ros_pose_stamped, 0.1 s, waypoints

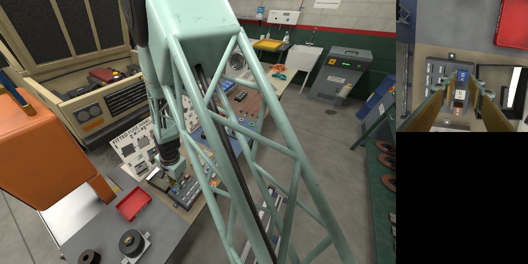R 326 617 94, 1 0 -100, 0 100 0, 35. Camera 46 259 872, 60 44 -67, 59 -80 0
pose: {position: {x: 0.3258, y: 0.6172, z: 0.0942}, orientation: {x: -0.002, y: 1.000, z: 0.001, w: 0.004}}
gripper: {position: 0.0350}

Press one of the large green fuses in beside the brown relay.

pose: {position: {x: 0.4030, y: 0.6112, z: 0.1131}, orientation: {x: -0.002, y: 1.000, z: 0.001, w: 0.002}}
gripper: {position: 0.0359}
